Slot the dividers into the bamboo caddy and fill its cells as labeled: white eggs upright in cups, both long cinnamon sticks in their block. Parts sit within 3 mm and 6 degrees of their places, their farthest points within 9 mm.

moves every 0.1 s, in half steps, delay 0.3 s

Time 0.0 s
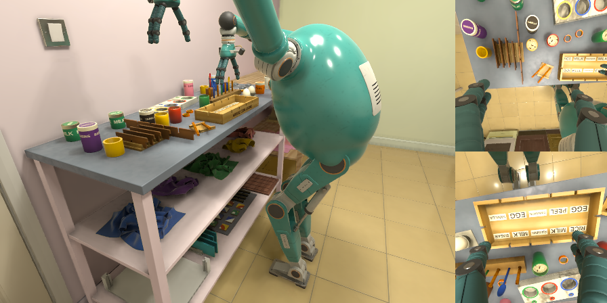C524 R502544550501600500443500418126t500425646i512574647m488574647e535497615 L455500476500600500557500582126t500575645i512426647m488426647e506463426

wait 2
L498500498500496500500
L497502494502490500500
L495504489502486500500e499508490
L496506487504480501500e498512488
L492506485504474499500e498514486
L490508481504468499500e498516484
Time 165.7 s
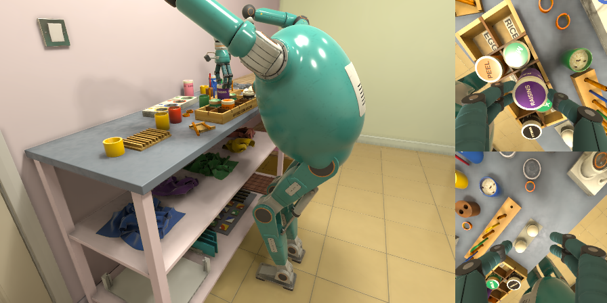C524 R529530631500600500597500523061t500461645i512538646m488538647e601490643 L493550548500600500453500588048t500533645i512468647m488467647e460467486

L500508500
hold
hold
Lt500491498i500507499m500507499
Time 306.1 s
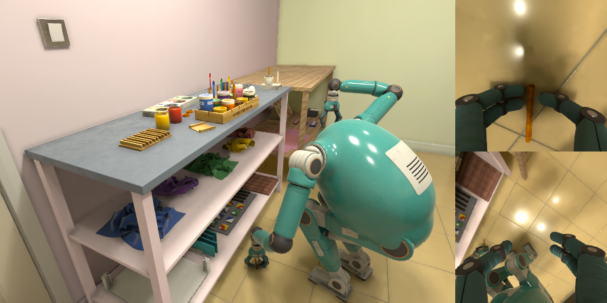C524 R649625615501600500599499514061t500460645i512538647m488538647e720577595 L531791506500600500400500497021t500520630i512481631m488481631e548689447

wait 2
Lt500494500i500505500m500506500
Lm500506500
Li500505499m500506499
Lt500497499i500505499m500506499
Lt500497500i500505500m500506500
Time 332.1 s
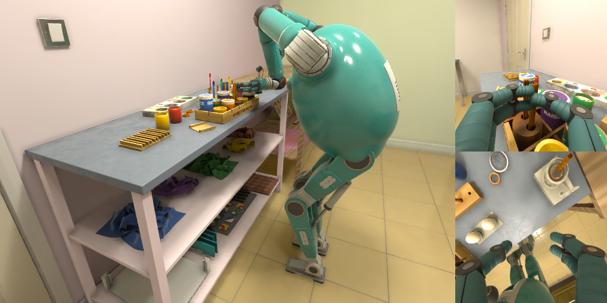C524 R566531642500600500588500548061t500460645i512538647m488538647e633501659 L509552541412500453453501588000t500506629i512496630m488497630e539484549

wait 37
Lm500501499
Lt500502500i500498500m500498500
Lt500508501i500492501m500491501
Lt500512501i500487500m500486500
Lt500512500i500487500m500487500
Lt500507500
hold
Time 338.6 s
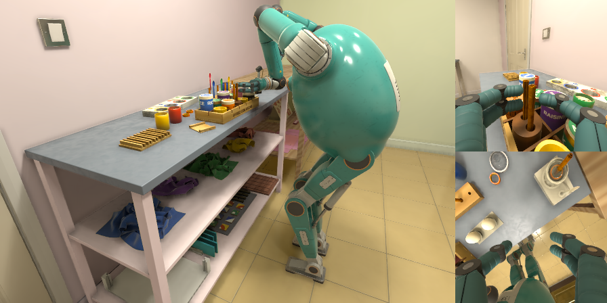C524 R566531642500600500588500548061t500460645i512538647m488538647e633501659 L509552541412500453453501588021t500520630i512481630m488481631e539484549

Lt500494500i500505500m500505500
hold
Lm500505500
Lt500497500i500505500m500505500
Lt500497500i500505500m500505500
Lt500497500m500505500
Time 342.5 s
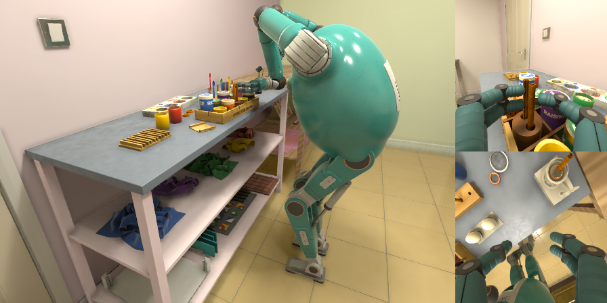C524 R566531642500600500588500548061t500460645i512538647m488538647e633501659 L509552541412500453453501588018t500518630i512483630m488483631e539484549

R472520484500510500500e469512508 L500462500
R453532474500520500500e450514510 L498454500502500498500
R440544468500528500500e438514508 L497452496503500494500
R430548463500532502500e431514505 L490454487508500487500
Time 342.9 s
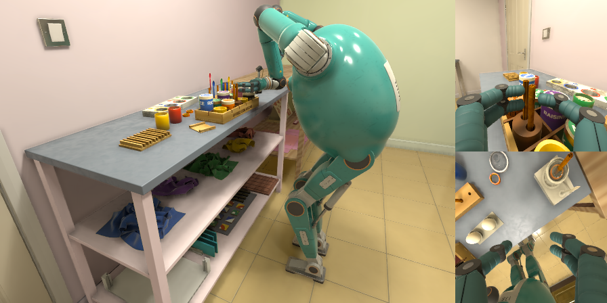C524 R565531641500600500588500547061t500460645i512538647m488538647e632502659 L509551541412500453453501588018t500518630i512483630m488483631e539482549

R428550461502534502500e425518504 L481460475511500479500
R430550461502534502500e424514498 L470466468514500472500
R432552461500534500500e428522497 L462474463516500468500
R434552465500534502500 L458478462518500468500
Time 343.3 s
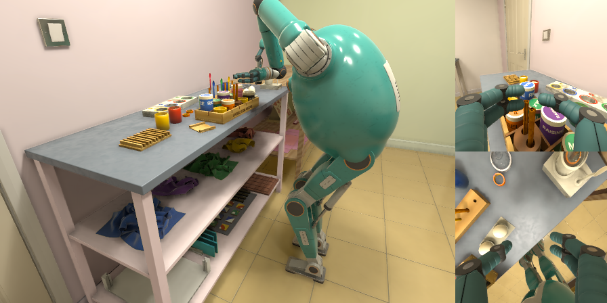C524 R553540635501600500596500529061t500460645i512538647m488538647e619505661 L508541539412506453453501588018t500518630i512483630m488483631e537471542

R442554468500530502500 L456482462518500468500
R461544477500520502500 L458484464516500468500e425478377
R477532487500512500500 L460486463516498468500e424494369
R491516495500506500500 L465488461516498470500e436506369
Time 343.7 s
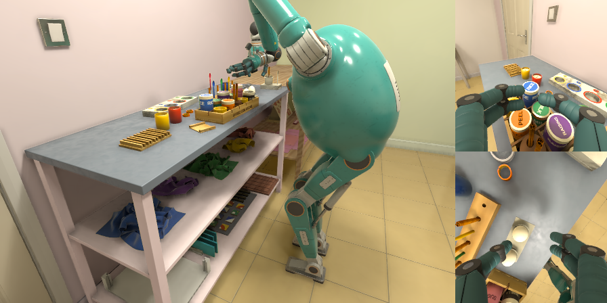C524 R540550627501600500600499506061t500460645i512538647m488538647e602510661 L501536533415529455454501589018t500518630i512483630m488483631e525456521

R498506498 L469488462516500470500e443522366
L471488460518500468500e457528365
L473490458518500468500e467536369
L478492455516500468500e476546374
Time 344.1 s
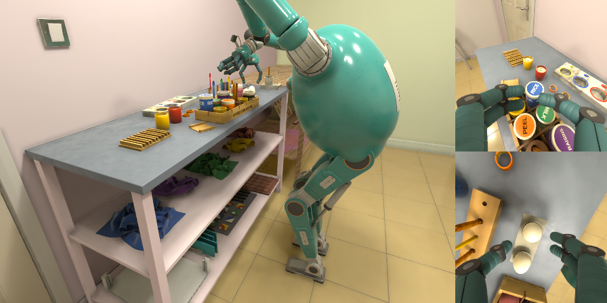C524 R532559623501600500600499492061t500460645i512538647m488538647e595515659 L492533524427557461453500588018t500518630i512483630m488483631e509454493

L480492451516498468500e489550380
L484492450516498468500e496556387
L489492446516500468500e508556392
L493494443516500468500e517554399
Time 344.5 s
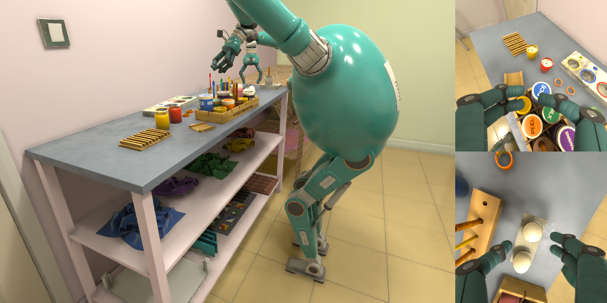C524 R532559623500600500600500492061t500460645i512538647m488538647e596515659 L487531516441575470454500589018t500518630i512483630m488483631e501462464

L496492441518500468500e522560408
L496494439516498468500e529554417
L496498437516498468500
L494498439516500470500
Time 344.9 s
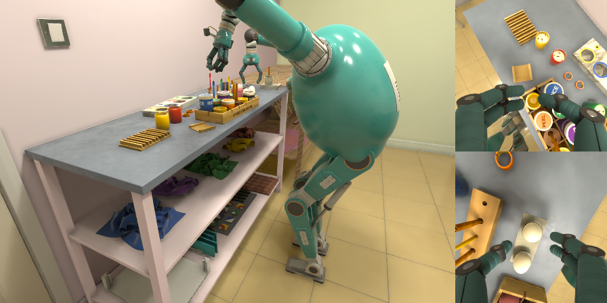C524 R532559623500600500600500492061t500460645i512538647m488538647e596515659 L484530503465592482454500589018t500518630i512483630m488483631e503474440

L492502440514500474500
L491508457511500479500
L493510475506500487500
L497506490503500494500
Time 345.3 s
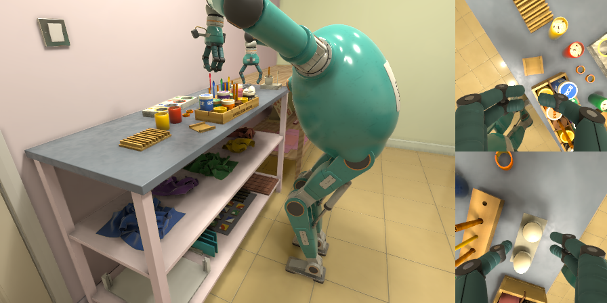C524 R532559623500600500600500492061t500460645i512538647m488538647e596515659 L484529490489599495453500588018t500518630i512483630m488483631e510486423

hold
L500500500
hold
hold
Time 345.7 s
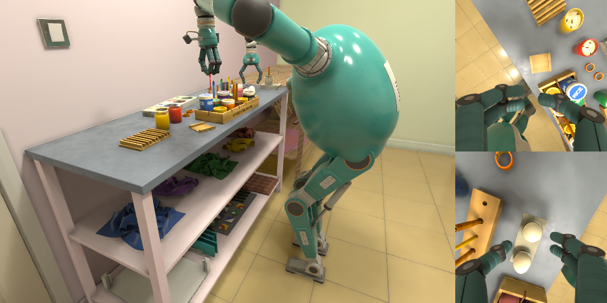C524 R532559623500600500600500492061t500460645i512538647m488538647e596515659 L483530483500600500453500588018t500518630i512483630m488483631e514490418

R502514502t500505500i500495500m500495500
R504528502
R504540502t500505500i500495500m500495500
R502546502t500505500i500495500m500495500
R500540500t500505500i500494500m500495500
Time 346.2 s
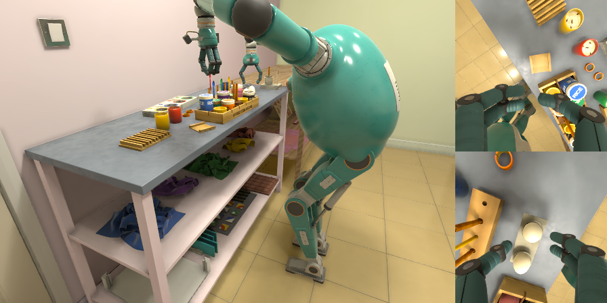C524 R532560623500600500600500492060t500461645i512538647m488538647e596515660 L483530483500600500453499588018t500518630i512483630m488483631e514490418

R500528500t500505500i500494500m500495500
Rt500505500i500494500m500495500
R502504500t500505500i500494500m500495500
R500500500t500505500i500494500m500495500
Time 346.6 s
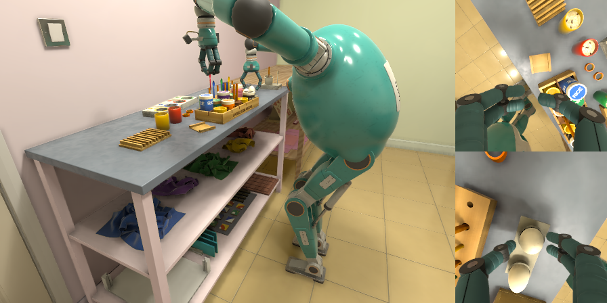C524 R532569623500600500600500492047t500468646i512531647m488532647e597519660 L483530483500600500453500588018t500518630i512483630m488483631e514490418

Rt500501500i500494500m500495500
Ri500499499m500495500
Rt500503499i500497498m500499499
Rt500507498i500495498m500498499
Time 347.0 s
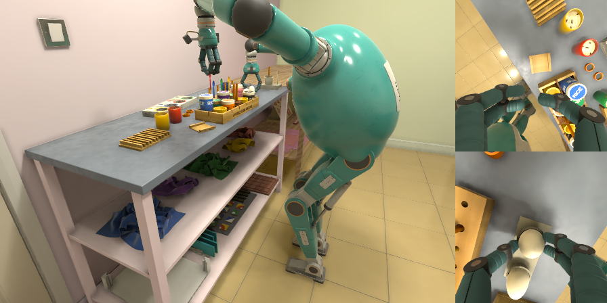C524 R532570623500600500600500492037t500472646i512526647m488526647e597520660 L483530483500600500453499588018t500518630i512483630m488483631e514490418

Rt500511497i500492498m500496498
Rt500510498i500493499m500495499
R500490500
R500472500t500508498i500492498
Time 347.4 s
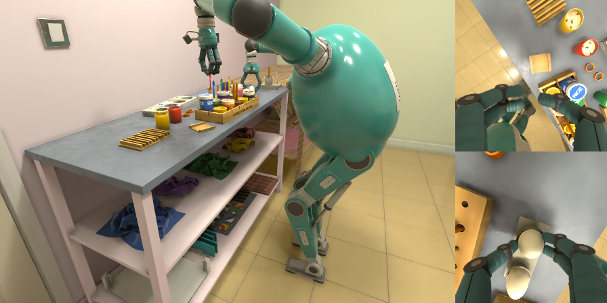C524 R532570623500600500600500492036t500472646i512525646m488525647e597520660 L483530483500600500453500588018t500518630i512483630m488483631e514490418

R499454494502506500500m500494499
R496444483500514500500
R492442469500522500500
R488444450500528500500e461468487
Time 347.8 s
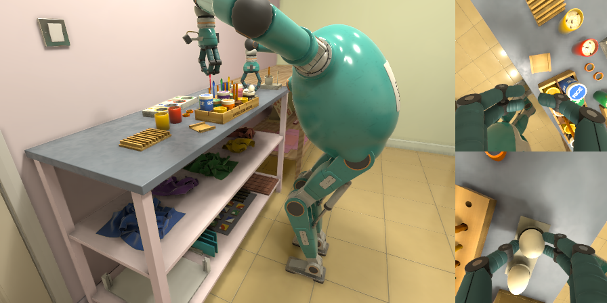C524 R532568623500600500600500492034t500474646i512525647m488525647e597519660 L483530483500600500453500588018t500518630i512483630m488483631e514490418

R484452435500530502500e452456480
R481460427500534502500e445464475
R482468423500534500500e439470470
R482474423500536500500e442462466
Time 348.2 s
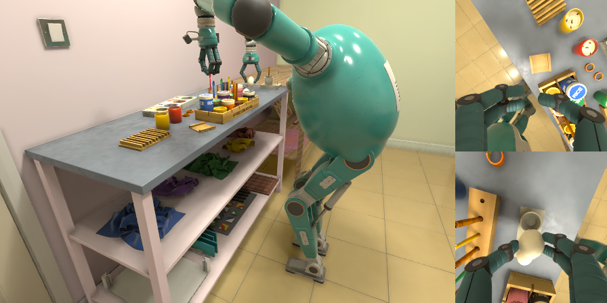C524 R531555616500600500597500477034t500474646i512525647m488524647e591513658 L483530483500600500453500588018t500518630i512483630m488483631e514490418

R482478423500536500500e444468465 L500500500
R482480423500536502500e443478460
R482482423498536502500e445482459
R482484423498536502500
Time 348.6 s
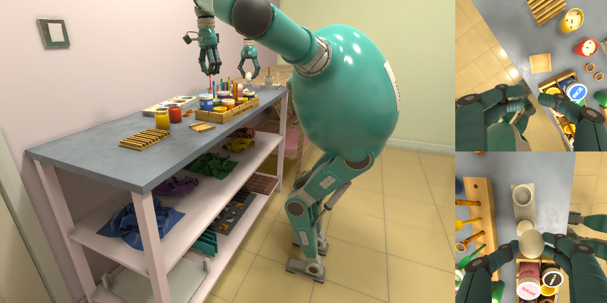C524 R527548600500600501588500453034t500474646i512525647m488524647e579505652 L483531483500600500453500588018t500518630i512483630m488483631e514490418

R482482423500536502500
R482482421500536500500
R480484417500536500500
R479486415500536502500
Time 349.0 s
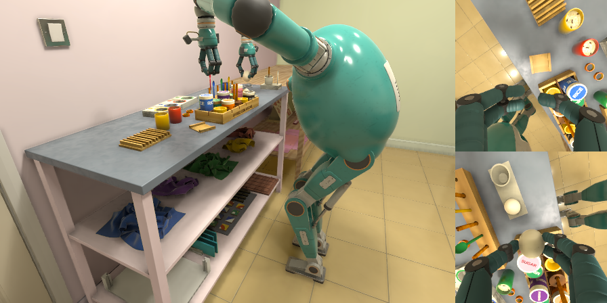C524 R523544583500600500572500431034t500474646i512525647m488524647e566500643 L483531483500600500453500588018t500518630i512483630m488483631e514490418

R480488417498532502500
R482494423498528502500
R485506444500520502500
R492522469500512500500
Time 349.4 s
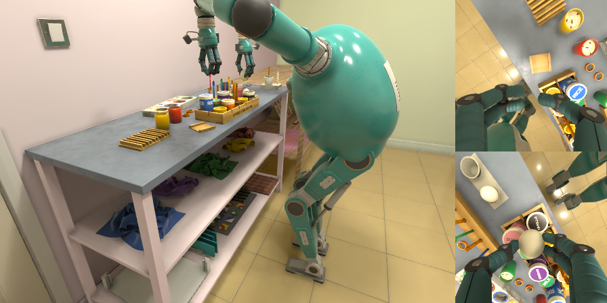C524 R519540565500600501550501414034t500474646i512525647m488524647e554496629 L483531483500600500453500588018t500518630i512483630m488483631e514490418

R498544488
R500564498
R500562502
R500548500
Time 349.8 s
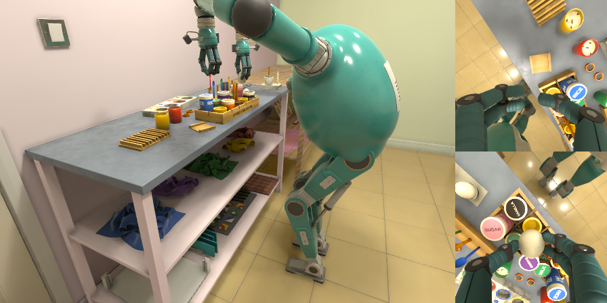C524 R516542552500600500536500407034t500474646i512525647m488524647e548495619 L483531483500600500453500588018t500518630i512483630m488483631e514490418

R500528500500500502500
hold
hold
R500500500
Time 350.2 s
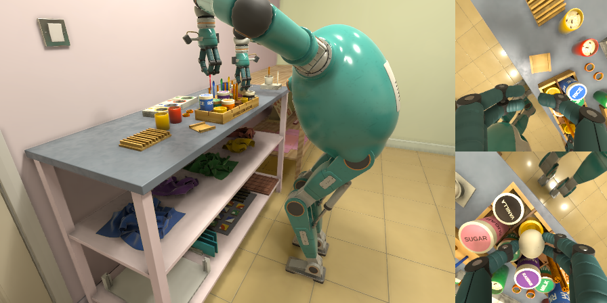C524 R516554551500600500536500407034t500474646i512525647m488524647e547502620 L483531483500600500453500588018t500518630i512483630m488483631e514490418

hold
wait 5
R502502502496500499500
R503504504494500499500
R501504504
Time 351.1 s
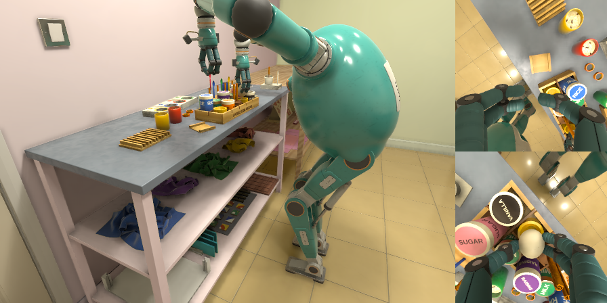C524 R516556552499600500536500407034t500474646i512525647m488524647e547502620 L483531483500600500453500588018t500518630i512483630m488483631e514490418

R500506502
R500512500
R500520500
R500524500
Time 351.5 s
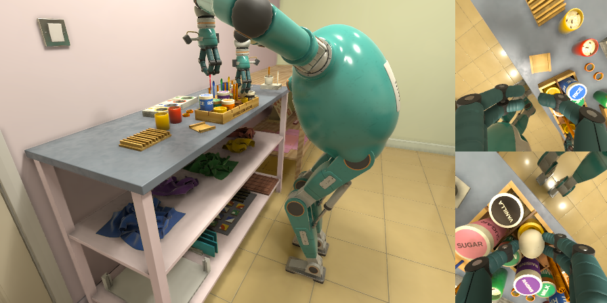C524 R516556552500600497536497407034t500474646i512525647m488524647e548503622 L483531483500600500453500588018t500518630i512483630m488483631e514490418

R500524500
R500518500
R500510500
R500504500
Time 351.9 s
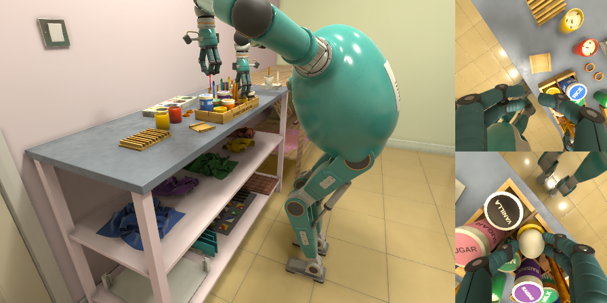C524 R516560552500600497535498407034t500474646i512525647m488524647e547506622 L483531483500600500453500588018t500518630i512483630m488483631e514490418

hold
R502502498i500493499m500494498
hold
hold
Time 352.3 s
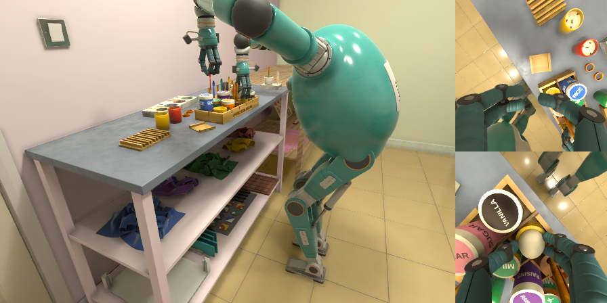C524 R516563552500600497536498407034t500474646i512525647m488524647e547507622 L483531483500600500453500588018t500518630i512483630m488483631e514490418

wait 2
Rt500504499i500497499m500497499
Rt500501500i500499500m500500501
Rt500499500i500502500m500502500
Rt500497500i500503500m500503500
Rt500496500i500504500m500504500
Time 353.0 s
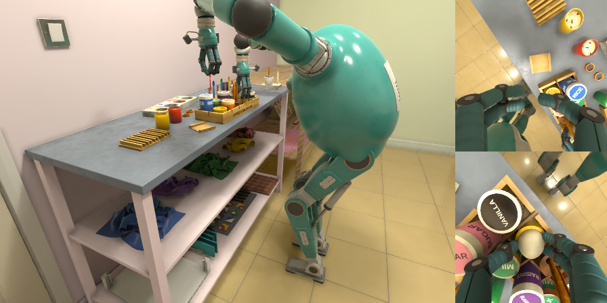C524 R516563552500600497536498407034t500473646i512525647m488524646e547507622 L483531483500600500453500588018t500518630i512483630m488483631e514490418

Rt500495500i500505500m500505500
Rt500498500
hold
hold
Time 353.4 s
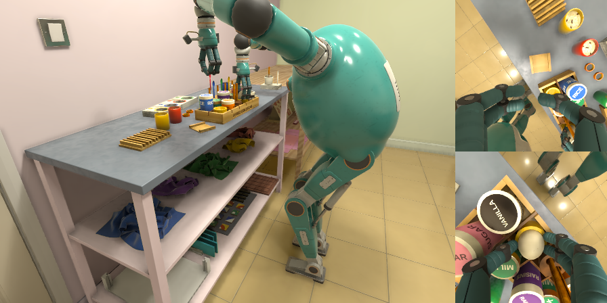C524 R517563552500600497536498407042t500469646i512528647m488527647e547507622 L483531483500600500453500588018t500518630i512483630m488483631e514490418

hold
L500488500
L500474500
L500470500
L500474500
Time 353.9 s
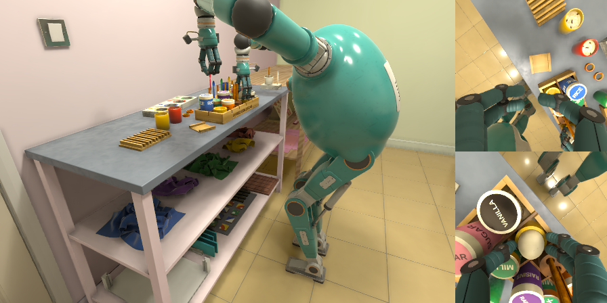C524 R516563552500600497536498407046t500468646i512531647m488531647e547507622 L483530483500600500453500588018t500518630i512483630m488483631e514490418

L500486500
L500496500
hold
hold
